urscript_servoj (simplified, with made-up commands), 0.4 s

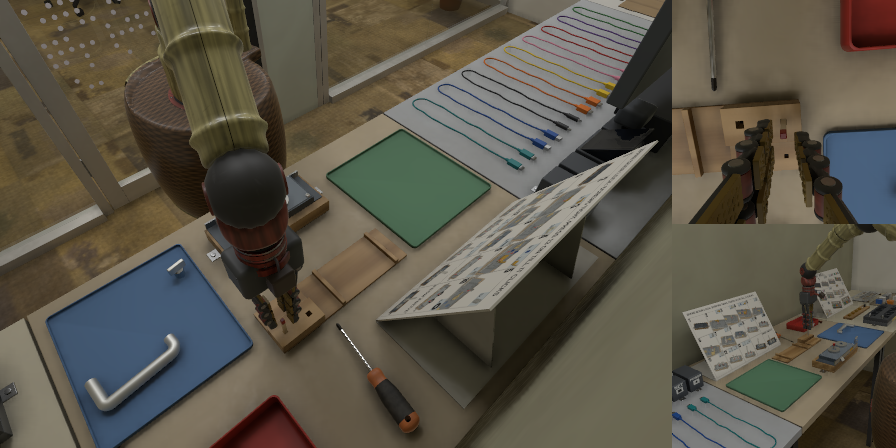R joints 32 18 43 66 0 53 -18, 574 -341 905, 0 0 -100, -24 -97 0, 20. Torso joints 184. Base. Camera 826 -517 1479, -39 50 -77, 80 60 -1
servoj([0.5615, 0.3107, 0.7476, 1.1586, 0.0001, 0.9250, -0.3144])
rq_move(217)
set_torso([0.184])
set_base([0.000, 0.000, 0.0000])

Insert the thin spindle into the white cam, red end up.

servoj([0.5625, 0.3154, 0.7570, 1.1623, 0.0045, 0.9003, -0.3117])
rq_move(216)
set_base([0.000, 0.000, -0.0001])
